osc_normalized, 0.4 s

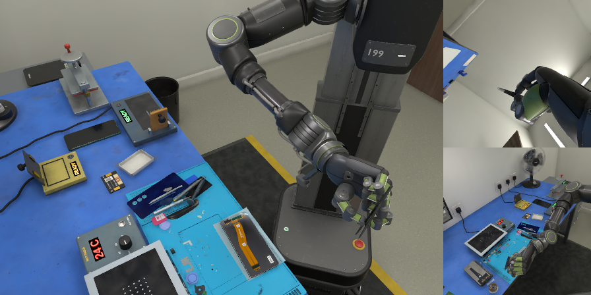R 567 -44 1028, 100 -3 1, 3 100 5, 0, tips 18 42 97, 23 56 96, 7 50 61, -12 48 55, -26 45 51. Camera 934 -178 1502, -70 -19 -69, -26 97 -1

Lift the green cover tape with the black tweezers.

[0.024, -0.143, -0.008, 0.159, -0.070, -0.283, 1.00, 0.000, 0.000, 0.000, 0.000, 0.000, 0.000, 0.000, 0.000, 0.000, 0.000, 0.000, 0.000, 0.000, 0.000, 0.000]
